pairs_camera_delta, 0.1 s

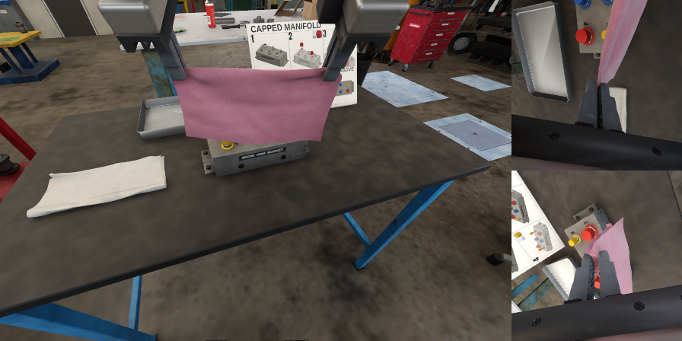R 118 -160 311, 0 34 94, 0 94 -34, 8. L -122 -159 310, 0 34 94, 0 94 -34, 3. Base. Head 0 45. Camera 382, 0 -71 -71

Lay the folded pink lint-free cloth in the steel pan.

R: position x=+0 y=+0 z=-1 rotation rx=+0.1 ry=+0.0 rz=+0.0 grip=-4 | L: position x=-1 y=+0 z=-1 grip=+2 | base forward=+55 left=+3 turn_left=+6.1
